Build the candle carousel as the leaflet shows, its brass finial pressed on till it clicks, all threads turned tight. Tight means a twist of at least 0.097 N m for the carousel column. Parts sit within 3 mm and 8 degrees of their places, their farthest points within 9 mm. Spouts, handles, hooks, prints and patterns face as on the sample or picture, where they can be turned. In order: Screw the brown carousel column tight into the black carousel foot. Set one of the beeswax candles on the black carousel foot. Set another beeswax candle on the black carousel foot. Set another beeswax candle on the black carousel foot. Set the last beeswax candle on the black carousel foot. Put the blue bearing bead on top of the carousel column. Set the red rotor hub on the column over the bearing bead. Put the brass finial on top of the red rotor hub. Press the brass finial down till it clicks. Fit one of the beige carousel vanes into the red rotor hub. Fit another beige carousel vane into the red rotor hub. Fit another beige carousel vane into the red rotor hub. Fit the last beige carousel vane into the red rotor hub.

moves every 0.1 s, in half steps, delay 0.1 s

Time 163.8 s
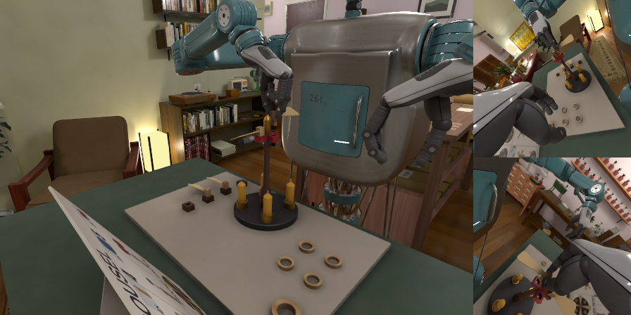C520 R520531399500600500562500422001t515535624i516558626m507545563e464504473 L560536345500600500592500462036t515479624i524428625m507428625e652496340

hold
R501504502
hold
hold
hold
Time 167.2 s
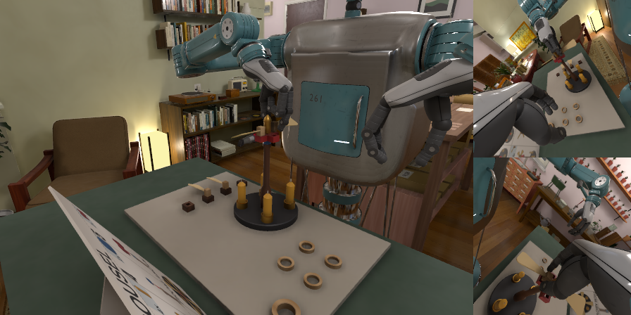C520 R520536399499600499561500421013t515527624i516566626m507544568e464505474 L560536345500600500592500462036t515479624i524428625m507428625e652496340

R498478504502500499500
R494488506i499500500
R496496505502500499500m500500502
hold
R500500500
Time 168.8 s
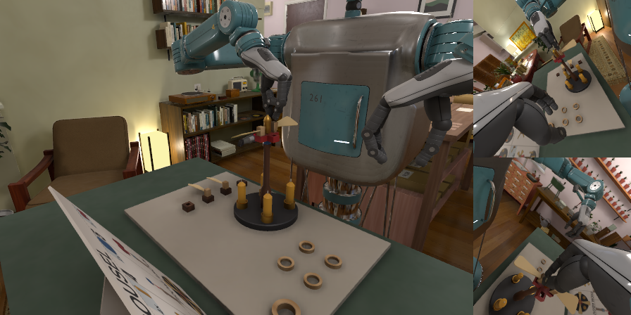C520 R520532400500600500561500421000t515539625i517552626m506544574e463503474 L560536345500600500592500462036t515479624i524428625m507428625e652496340

Rt500507497i501492497m500500499
Rt500505498i501494498m500500497
Rt500504499i500497499
Ri500500501
Rt501505499m500499500
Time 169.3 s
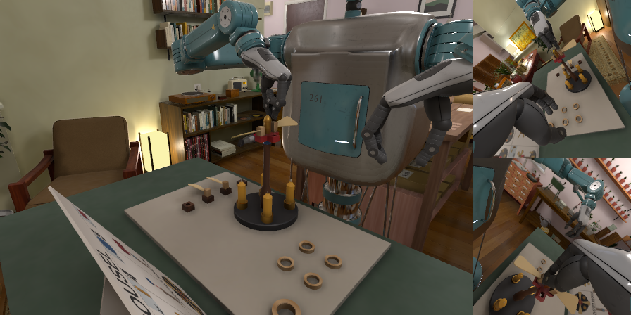C520 R520532400500600500561500421000t515538625i517549625m506544572e463503474 L560536345500600500592500462036t515479624i524428625m507428625e652496340

Rt501507498i501497499m500500501
Rm500500499
Rm500500498
R500508500m500500497
R500514500
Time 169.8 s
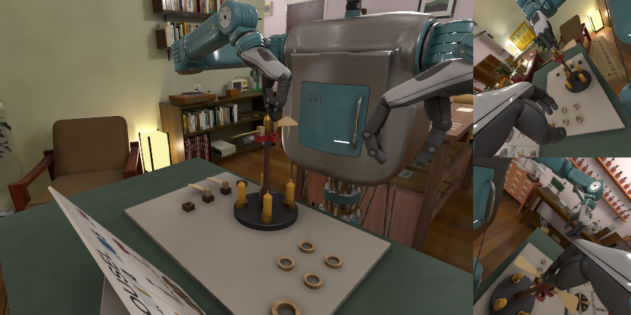C520 R520532400500600500561500421000t515541624i517552626m506543570e463504474 L560536345500600500592500462036t515479624i524428625m507428625e652496340

R499518503t500504498
R499520503m500500499
R498526501
R497530502
R495528503t501509497i501493497
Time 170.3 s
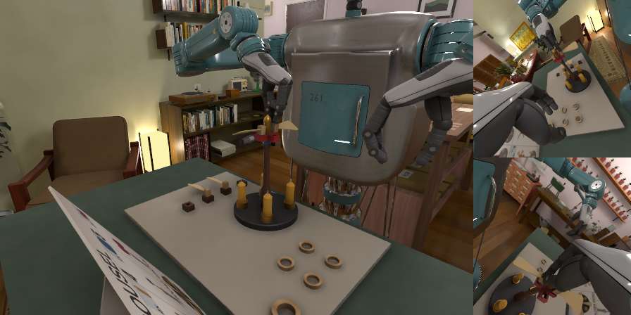C520 R520534400500600498561499421000t515539624i517550625m506544568e463505475 L560536345500600500592500462036t515479624i524428625m507428625e652496340

Rt502519493i503484493
Rt504528488i505476488m500501498
Rt504528488m500500497
Ri505476488
R496530505t505527488m500500497
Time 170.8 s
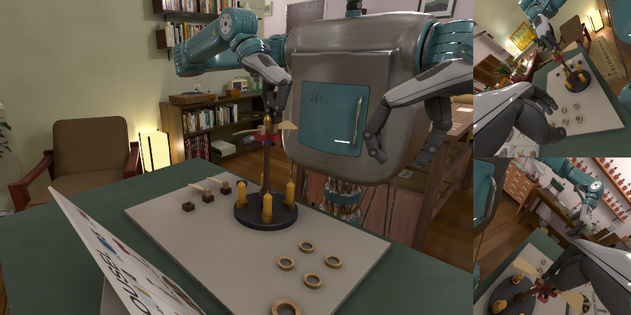C520 R520534400501600498561498421000t512541624i517548625m506544566e463506475 L560536345500600500592500462036t515479624i524428625m507428625e652496340

R496534505t504513496i502490496m500501498
Rt503504500i500501500m500500502
Rt503502500i499503501m500499505
Rt504518494i502488495m500499506
Rt506530487i505476488m500501500
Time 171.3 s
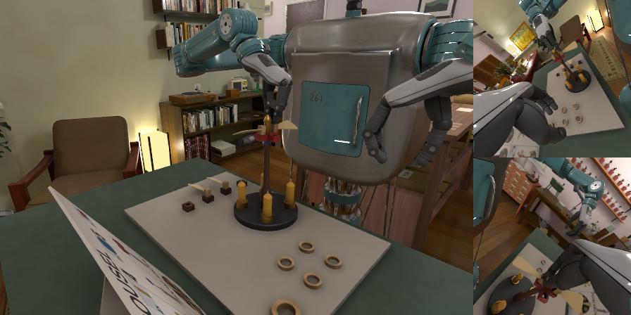C520 R520534400501600498561498421000t513539625i517548625m506543569e463506475 L560536345500600500592500462036t515479624i524428625m507428625e652496340

Rt504517494i502489495m500500497
R497526507t503502500i499503501m500500499
R496516505m500500503
R498508504t506525490i503479490m500500502
R498496501t504519493i502486494m500500499
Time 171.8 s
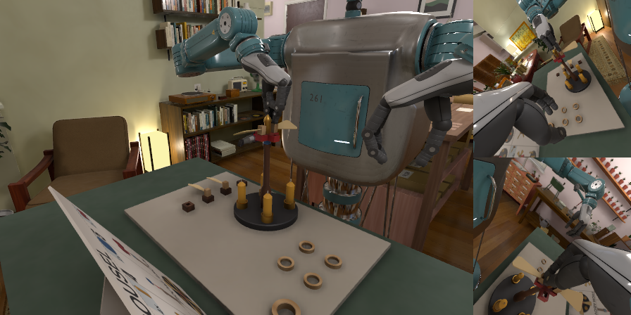C520 R520534400500600499561499421000t512541625i517549625m506544569e463505475 L560536345500600500592500462036t515479624i524428625m507428625e652496340

R499486498t503502499i500501500m500500499
R500480500m500500502
R501486502t506524490i504479490m500500502
R500494500t506529487i505474487m500500498
hold
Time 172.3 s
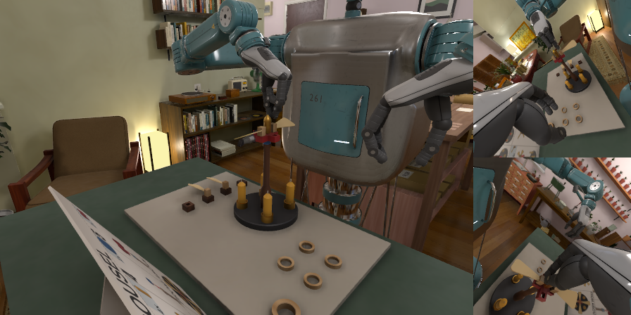C520 R520531401500600500561500421000t510544624i517549625m506544569e463504474 L560536345500600500592500462036t515479624i524428625m507428625e652496340

Rt508526489m500500497
Rt508524490i504478489m500500497
Rt509521491i504481490
Rt507492503i499511504m500501498
Rt506491504i499513504m500499502
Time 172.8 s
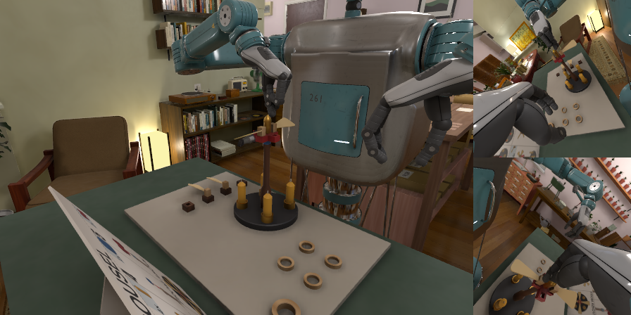C520 R520531400500600500561500421000t508551621i519539621m506545566e463503474 L560536345500600500592500462036t515479624i524428625m507428625e652496340

Rt506498502i500506502m500499501
Rt506498502i500506502
Rt506497502i501506503m500500501
Rt505491502i500511504m500500502
Rt504481503i499521505m500501503
Rt504477502i499526503m500499507
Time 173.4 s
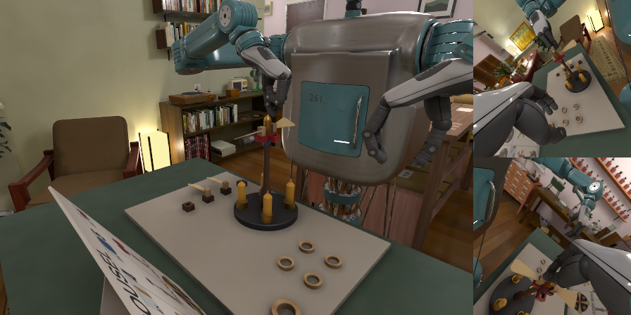C520 R520531400500600500561500421000t509545623i519548624m506544568e463504474 L560536345500600500592500462036t515479624i524428625m507428625e652496340

Rt503479502i499522502m500500505
Rt501489500i499510500m500499504
Rt501495500i498504500
hold
R500498500t502499500i499500500
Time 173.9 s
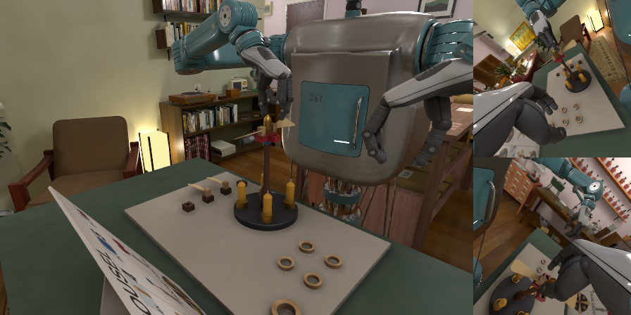C520 R520531400500600500561500421018t513524624i517570625m506543574e463504474 L560536345500600500592500462036t515479624i524428625m507428625e652496340

R500484500t501500500i499500500
R500472500500498500500t501500500
R498474501500492500500
R493486507500482500500t501501500i499499500
R480506520500464500500
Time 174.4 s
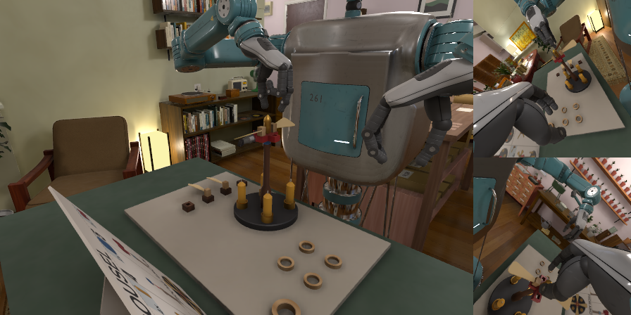C520 R519526401500600500566500425018t514524624i516570625m506543574e464502473 L560536345500600500592500462036t515479624i524428625m507428625e652496340

R467524534501448502500
R456544543501438502500e494534528
R449558546499434503500e495538529
R448572544498432501500e498542523
R449580543498432501500
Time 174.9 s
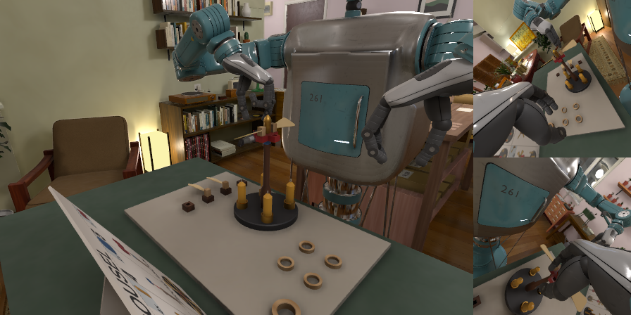C520 R508539412499600499596501471017t515525624i515569626m506543574e463511480 L560536345500600500592500462036t515479624i524428625m507428625e652496340

R451584539499432503500
R453588534499432503500
R455594527499430503500
R459596522499432503500
R465592516497434502500
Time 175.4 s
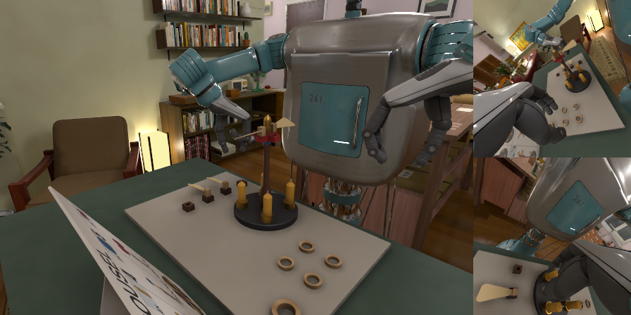C520 R496563421499600497595502533017t515525624i515569626m506543574e465522479 L560536345500600500592500462036t515479624i524428625m507428625e652496340

R473582510497440502500e511510476
R482560505498454501500e506492477
R488536500498468501500e504492481
R494520499498480501500
R497510499498488501500
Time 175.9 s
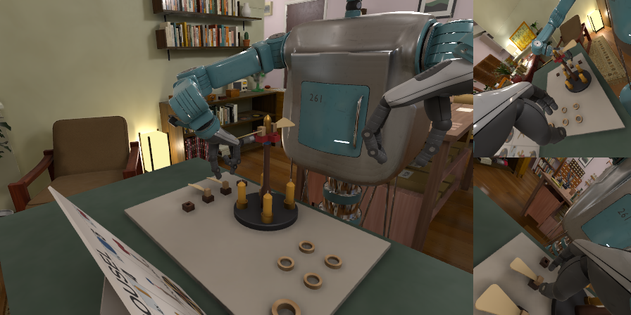C520 R491577422501600495576503565017t515525624i515569626m506543574e467523474 L560536345500600500592500462036t515479624i524428625m507428625e652496340

R500504500
R500502500500498500500e498490497
R500502500
hold
hold
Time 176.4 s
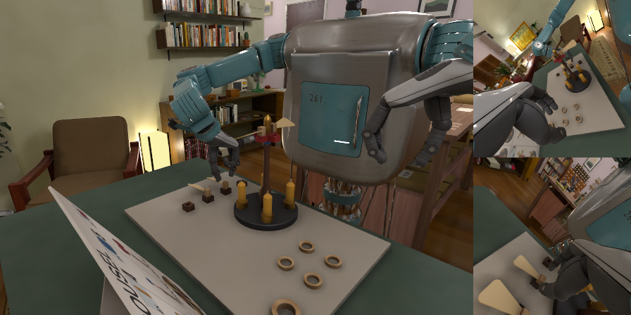C520 R491578422501600495574503568017t515525624i515569626m506543574e467522473 L560536345500600500592500462036t515479624i524428625m507428625e652496340

R500502500
R502512499
R502524499
R501526497
R500520500
R500512500
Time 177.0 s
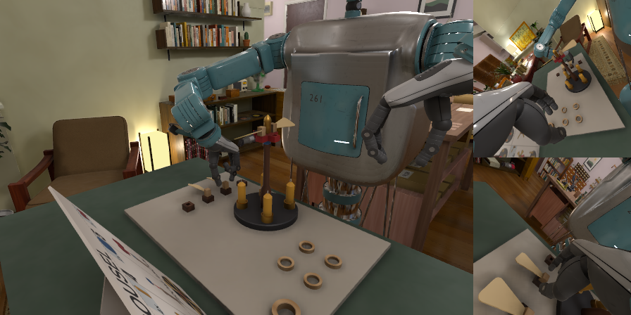C520 R491582422501600495574503567017t515525624i515569626m506543574e468524473 L560536345500600500592500462036t515479624i524428625m507428625e652496340

R500506500
hold
hold
hold
Rt501505500i500495500
hold
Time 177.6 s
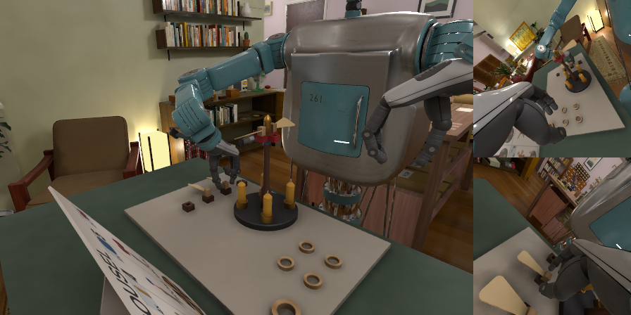C520 R491583422501600495574503567015t515526624i515568626m506543574e468525473 L560536345500600500592500462036t515479624i524428625m507428625e652496340

Rt500505500i500494500
Rt500504500i500494500
Rt500504500i500494500
Rt500504500i501494500
Rt500504500i501494500
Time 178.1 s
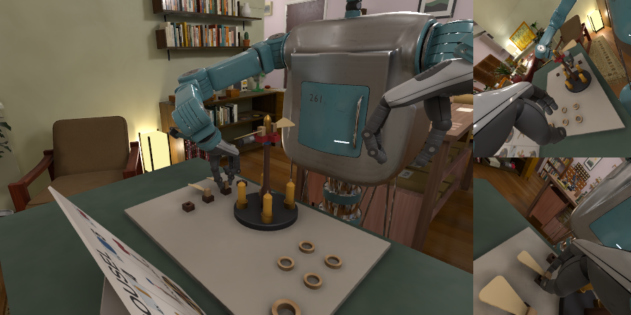C520 R491583422501600495574503567004t515533624i516560626m506543574e468525473 L560536345500600500592500462036t515479624i524428625m507428625e652496340

Rt500502500i500499500
Rt500504499i500494498m500500499
Rt501509497i502489496m500500497
Rt501513496i502486495
Rm500500497
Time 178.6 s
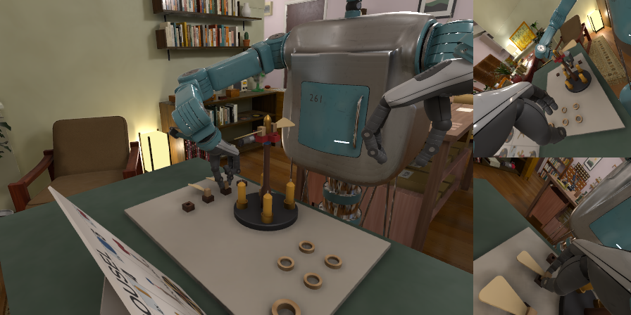C520 R491583422501600495574503567001t515534624i516558626m506543572e468525473 L560536345500600500592500462036t515479624i524428625m507428625e652496340

R500492500t501513496i502486495m500500497
R499474498m500500497
R502456499501506502500m500500497
R506444498501518502500
R517428496502532499500m500500497
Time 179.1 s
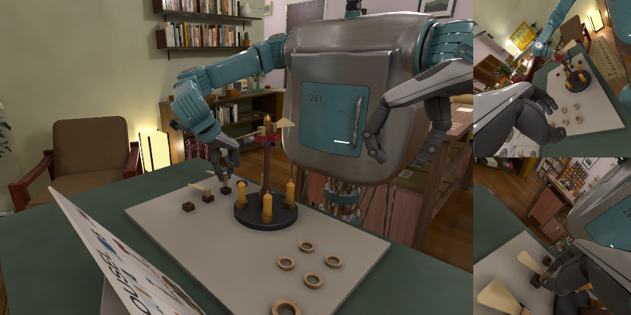C520 R492575422499600495578503563001t515534624i516557626m506544568e467522474 L560536345500600500592500462036t515479624i524428625m507428625e652496340

R529410490502546499500e485464517
R542402487502556499500m500500497e484460520
R550402481500564500500e486462519
R553406479501568497500m500501497e489464517
R557412477501570497500e492464513
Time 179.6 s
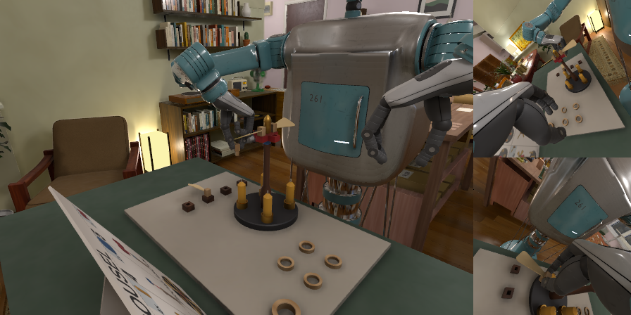C520 R503550418497600497599503516001t515534624i516557626m506544564e463512479 L560536345500600500592500462036t515479624i524428625m507428625e652496340

R556420475501572497500e493462512
R553428475501572497500e494460509
R547436474501572497500e496456505
R545444473501572497500
R540450474501572497500
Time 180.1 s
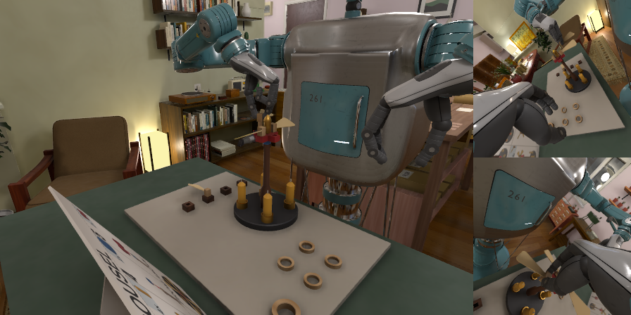C520 R516531411497600499588502452002t515534624i516557626m506545563e462500480 L560536345500600500592500462036t515479624i524428625m507428625e652496340

R536458474501572497500
R530466473501572497500
R526474474499574498500
R521480474499574498500
R514486474499572498500
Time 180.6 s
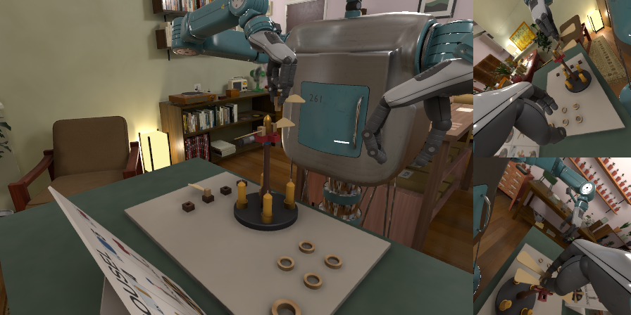C520 R524523404498600501539502408002t515534624i516557626m506545563e464487476 L560536345500600500592500462036t515479624i524428625m507428625e652496340

R508494473499572498500e523450466
R502502474499572498500
R498508475499572498500
R493516476499574498500
R487522477499572498500
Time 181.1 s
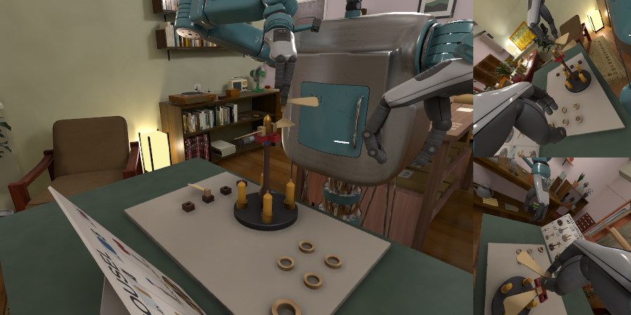C520 R524524397499600501474501403002t515534624i516557626m506545563e471477464 L560536345500600500592500462036t515479624i524428625m507428625e652496340

R482528480499570498500
R482528483497560499500e529492460
R486526490498546501500
R491520494498528501500
R495518496500512500500
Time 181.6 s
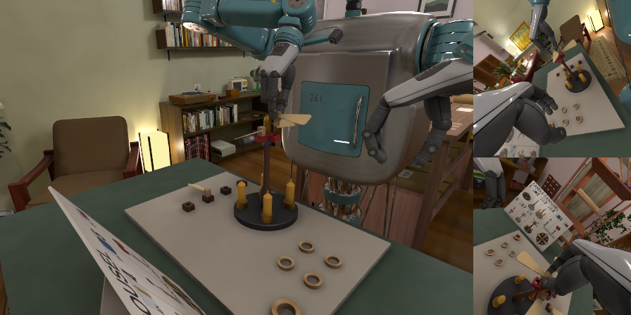C520 R520530393500600500432500426002t515534624i516557626m506545563e478475454 L560536345500600500592500462036t515479624i524428625m507428625e652496340

R497514499
R498508501
R500504500
hold
hold
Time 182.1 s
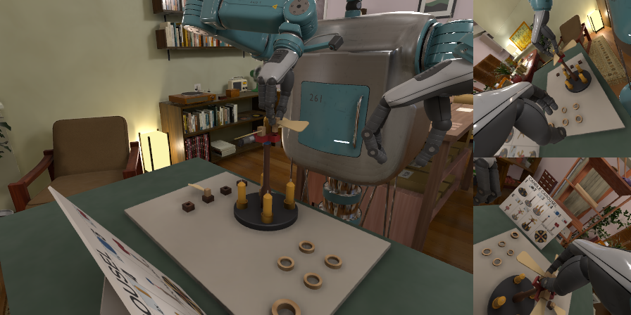C520 R520533393500600500432500427002t515534624i516557626m506545563e478477454 L560536345500600500592500462036t515479624i524428625m507428625e652496340

hold
R500502500
R498506501501500502500
R499506503
R501506502
R500510500
R500516500
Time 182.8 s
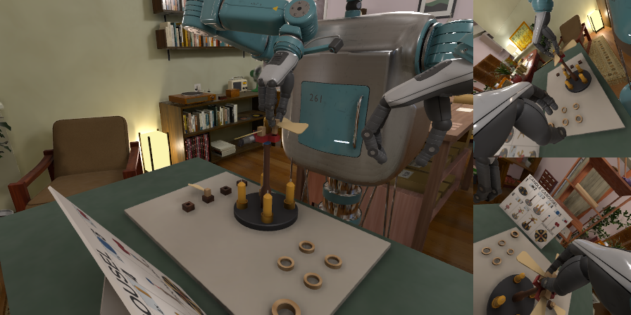C520 R520534393499600501432500427002t515534624i516557626m506545563e478477453 L560536345500600500592500462036t515479624i524428625m507428625e652496340

R500512500
hold
hold
hold
R500510500t502519493i503481492
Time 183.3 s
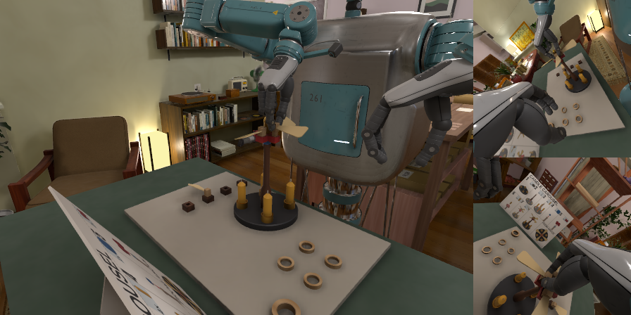C520 R520536393499600500432500427002t515534624i516557626m506545563e477478453 L560536345500600500592500462036t515479624i524428625m507428625e652496340

R497518499t503522492i504479491
R497524499i504478491
R498528501
hold
R500516500t503522491
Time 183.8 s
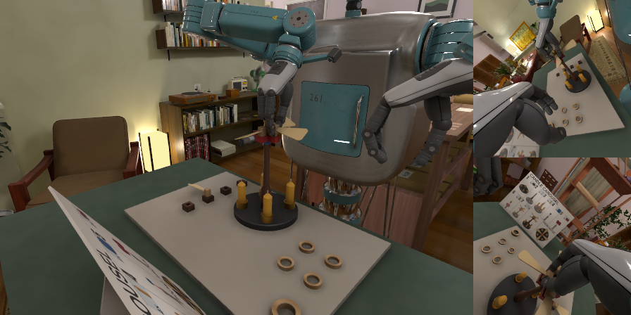C520 R519538393499600500431500427001t515535624i517556626m506545563e477480453 L560536345500600500592500462036t515479624i524428625m507428625e652496340

hold
hold
R500506500t502511497i501489496
R500498500t500500501i500499500
Rt500499500i500501500
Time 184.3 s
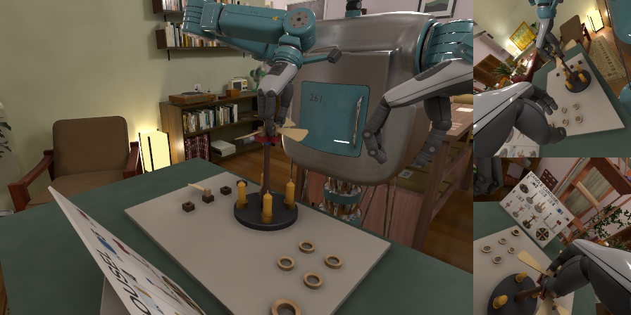C520 R519538393499600501432500427003t515533625i517557626m506545563e477480453 L560536345500600500592500462036t515479624i524428625m507428625e652496340

Rt500499500i500502500
Rt500499499i500502499
R500498500t500498500i500502500
R500490500t500493500i499508500m500499504
R500480500t500495500
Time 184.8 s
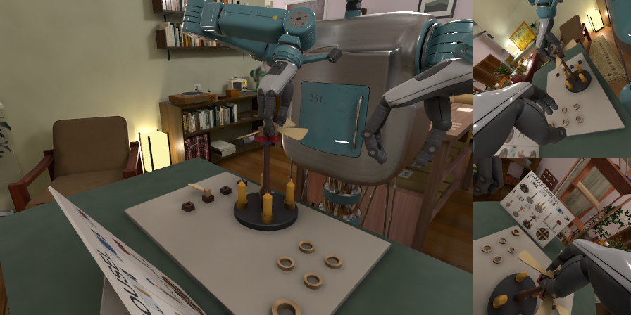C520 R519537393500600501432500427008t515530624i517562626m506544564e477479453 L560536345500600500592500462036t515479624i524428625m507428625e652496340

R500472500t500498500i498505500m500500507
R500470500m500500506e501478509
R504480502m500500506
R509490503499500498500m500499504
Rm500500502
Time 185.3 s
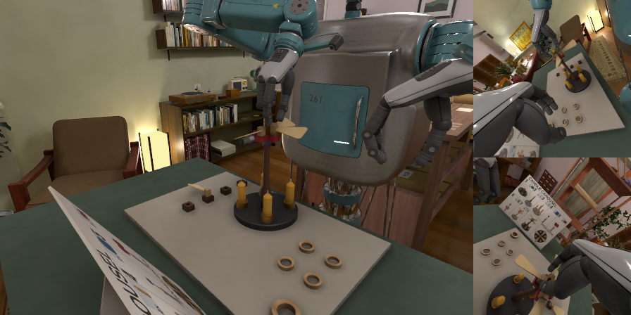C520 R520532393500600500432500427013t515528624i515567626m506543573e478476454 L560536345500600500592500462036t515479624i524428625m507428625e652496340

R503500501m500500501
hold
Rm500500501
Rt500503500i500496500
Rt500505500i500493500
Rt500505500i500493500
Rt500505500i501493500
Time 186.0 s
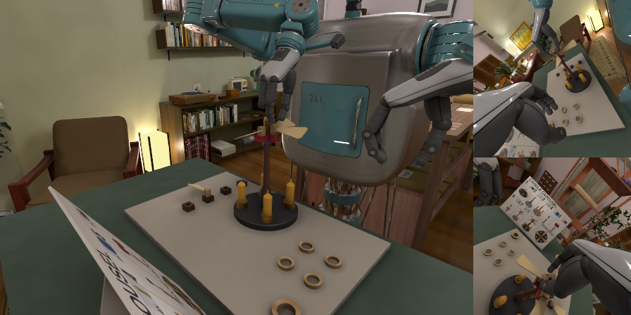C520 R521532393500600500432500427007t515531624i515562626m507543574e478476454 L560536345500600500592500462036t515479624i524428625m507428625e652496340

Rt500504500i501493500
Rt500504500i501493500
Rt500505500i501493499
Rt500505500
Rt500505500
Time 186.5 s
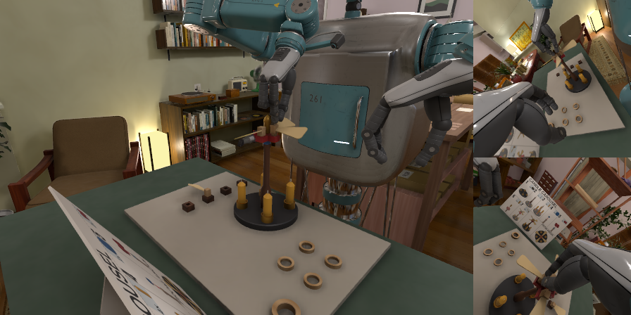C520 R521532393500600500432500427000t515537625i517552626m507543574e478476454 L560536345500600500592500462036t515479624i524428625m507428625e652496340

hold
Rt500507497i501492497m500500499
Rt500505498i501495498m500500497
hold
Rm500500497
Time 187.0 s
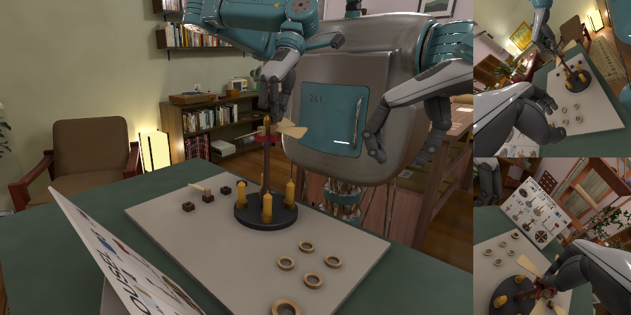C520 R521532393500600500432500427000t515540624i517551625m507543572e478476454 L560536345500600500592500462036t515479624i524428625m507428625e652496340

Rm500500497
hold
R501506502m500500498
R501514502t500504499
R501518502t500503499
R501520502
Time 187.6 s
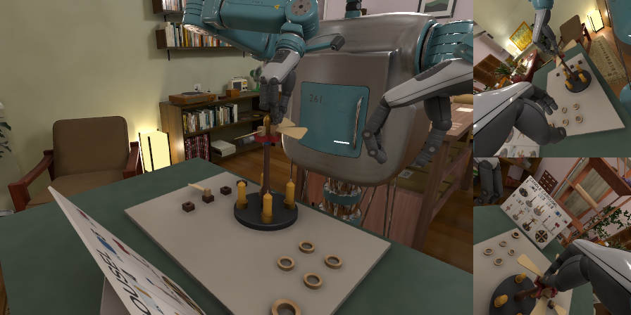C520 R521533393500600500432500427000t515539624i517550625m507543568e478477453 L560536345500600500592500462036t515479624i524428625m507428625e652496340

R499526503i500497499
R499530506
R498526504i500499500
R499524506
Rt500504498
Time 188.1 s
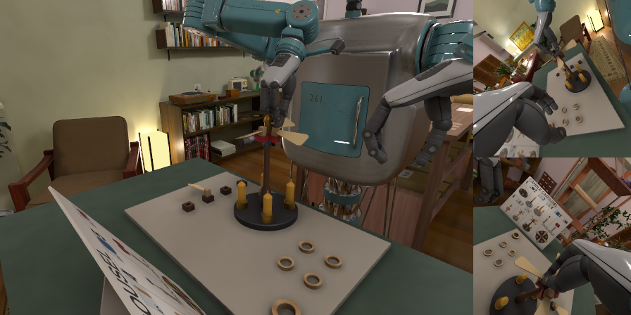C520 R521534393500600498432499427000t515537625i517548624m507543568e478478453 L560536345500600500592500462036t515479624i524428625m507428625e652496340

Ri500501500
R499522506
R499512503
R499500503
R498488501
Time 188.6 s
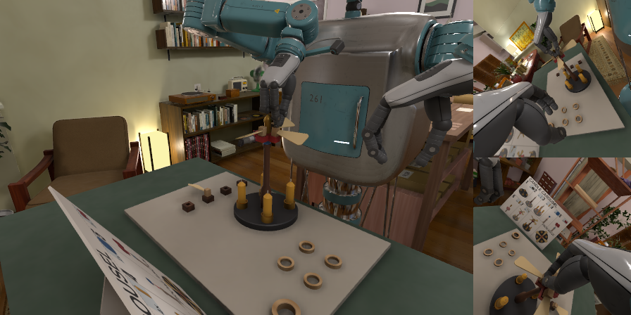C520 R521534393500600499432499427000t515538624i517549624m507543568e478478453 L560536345500600500592500462036t515479624i524428625m507428625e652496340

R498478501
R500482500
hold
hold
R500500500
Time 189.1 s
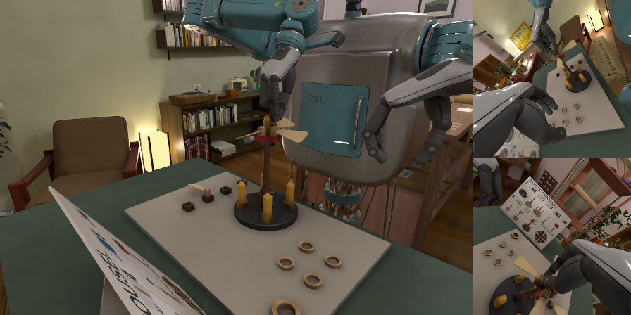C520 R521531393500600500432500427000t515539624i517551625m507543568e478476454 L560536345500600500592500462036t515479624i524428625m507428625e652496340

hold
Rt500498500i500504501m500500501
Rt500490501i499514502m500500504
Rt500484501i498519501m500500506
Rt500487500
Ri499509499
hold
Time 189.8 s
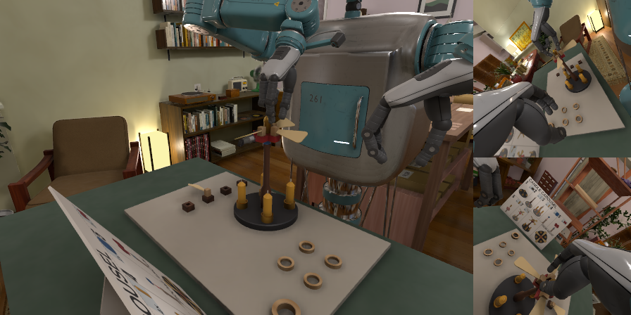C520 R521531393500600500432500427017t515524624i515569626m507543574e478476454 L560536345500600500592500462036t515479624i524428625m507428625e652496340

hold
R500498500
R500484500t501501500
R498472501
R493472504t500501500
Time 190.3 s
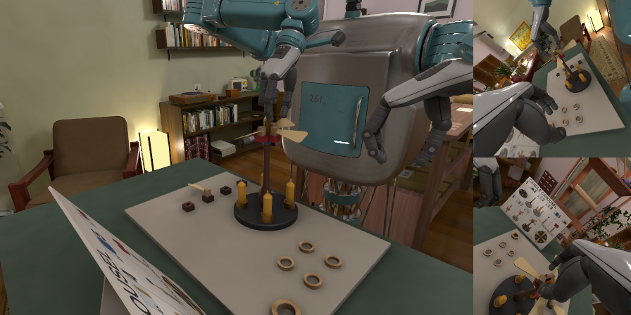C520 R521529393500600500432500427019t515523624i515571626m507543574e478475454 L560536345500600500592500462036t515479624i524428625m507428625e652496340

R484482513500502500500
R466504525497504499500e475502535
R447526535497504499500e460516552
R435548540497504499500e456528560
R432562538497504499500
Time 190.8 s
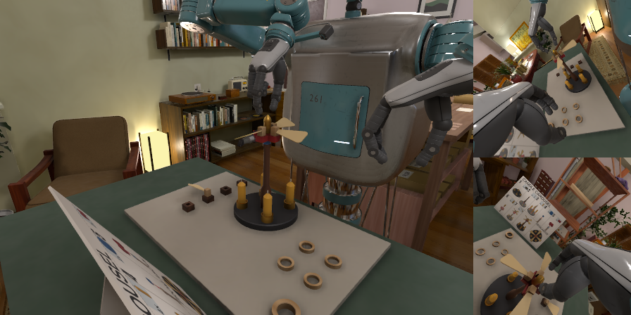C520 R512529399500600498430499429018t515524624i515571626m507543574e471477465 L560536345500600500592500462036t515479624i524428625m507428625e652496340

R434574534499504498500
R436578530499504498500
R438582526498504501500
R441584522498504501500
R444588517e485550543
